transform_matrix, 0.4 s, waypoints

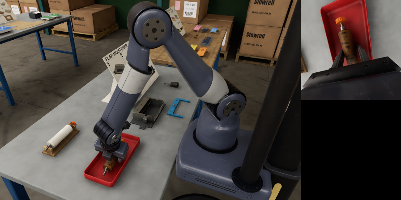R 408 163 23, 18 -33 -93, -98 -12 -15, 44. Base. Camera 47 678 684, 32 -78 -54, -92 -38 1
matrix: 0.062 -0.982 0.180 0.408 -0.937 -0.119 -0.328 0.163 0.343 -0.149 -0.927 0.023; gripper: 0.044
base: 0.000 0.000 0.000

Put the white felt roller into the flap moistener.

matrix: 0.061 -0.982 0.181 0.403 -0.937 -0.118 -0.328 0.173 0.343 -0.150 -0.927 0.052
